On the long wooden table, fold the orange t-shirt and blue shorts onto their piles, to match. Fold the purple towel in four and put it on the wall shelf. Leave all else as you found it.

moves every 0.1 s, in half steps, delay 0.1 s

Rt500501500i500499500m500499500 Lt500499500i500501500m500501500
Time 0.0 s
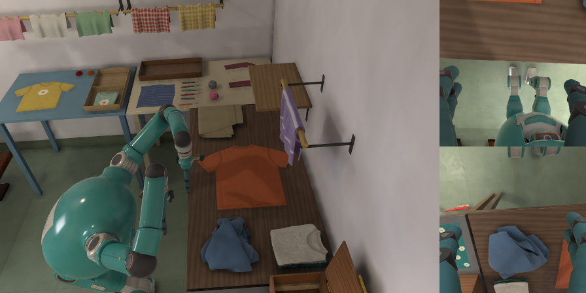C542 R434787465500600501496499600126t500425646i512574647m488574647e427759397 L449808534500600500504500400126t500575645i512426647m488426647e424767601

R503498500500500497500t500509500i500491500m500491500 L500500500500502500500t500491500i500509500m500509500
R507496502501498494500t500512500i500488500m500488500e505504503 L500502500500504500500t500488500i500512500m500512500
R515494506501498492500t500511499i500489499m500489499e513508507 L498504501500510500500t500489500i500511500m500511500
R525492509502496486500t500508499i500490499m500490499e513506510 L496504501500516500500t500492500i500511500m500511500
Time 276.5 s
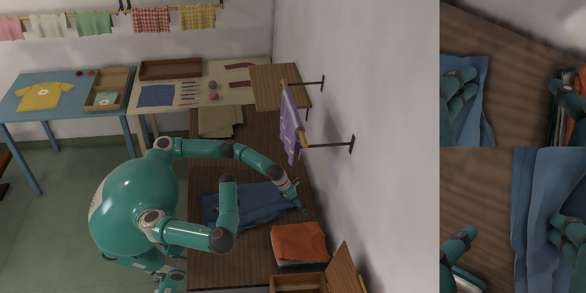C542 R497840485504596473464527590089t500446646i512553647m488553647e488779427 L577839513552584487524471407090t500554645i512447647m488447647e497804575

R508500481
R507500479
R508500481
R508500481
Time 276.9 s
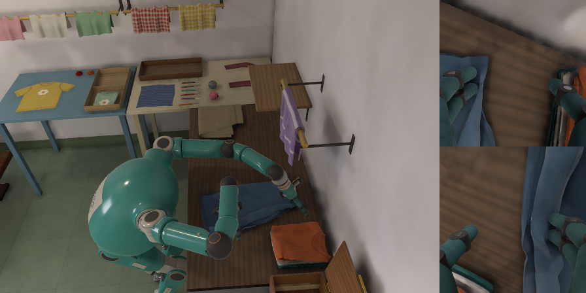C542 R499840481504596473464527590089t500446646i512553647m488553647e486780424 L577839513552584487524471407090t500554645i512447647m488447647e497804575

R506500482
R508500481
R508498481
R508498481
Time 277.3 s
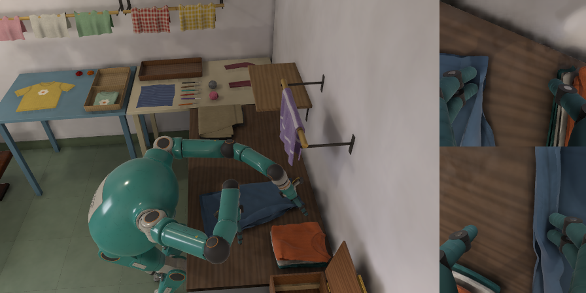C542 R501840477504596473464527590089t500446646i512553647m488553647e484781420 L577839513552584487524471407090t500554645i512447647m488447647e497804575

R506500482
R506500482
R508500484
R507500487
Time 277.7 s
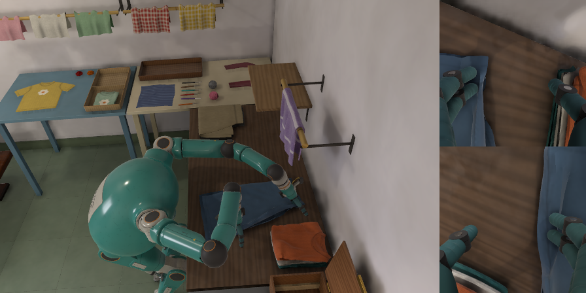C542 R502839473504596473464527590089t500446646i512553647m488553647e482781417 L577839513552584487524471407090t500554645i512447647m488447647e497804575

R504500489
R503498490
hold
R502500496
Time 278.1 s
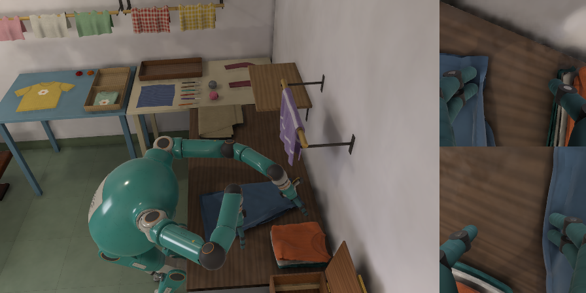C542 R503839471504596473464527590089t500446646i512553647m488553647e481782416 L577839513552584487524471407090t500554645i512447647m488447647e497804575

R502500499
hold
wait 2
R500498500t500504500i500496500m500496500 L498498501t500496500i500504500m500504500
R500496500501496502500t500510500i500490500m500495500 L495494504502496499500t500490500i500505500m500510500
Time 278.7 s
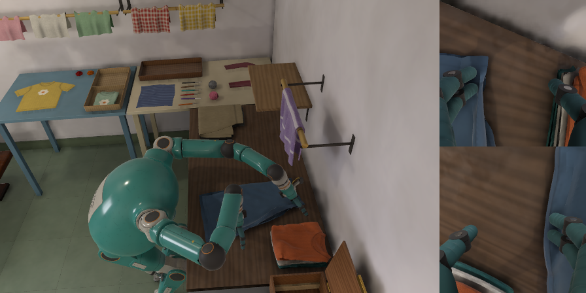C542 R503839471504596473464527590088t500447646i512552647m488552647e480782416 L577839513552584487524471407089t500554645i512448647m488448647e497804575

R500490500504492502500t500504500i500496500 L492486506503494498500i500505500m500505500
R501484502505490503500t500501500i500496500m500495500 L489480509505492496500t500498500i500505500m500505500
R501480502509486505500t500499500i500496500m500495500 L481476512506488495500t500501500i500505500m500504500
R502480503511482507500t500501500 L475474517506484495500t500501500i500504500
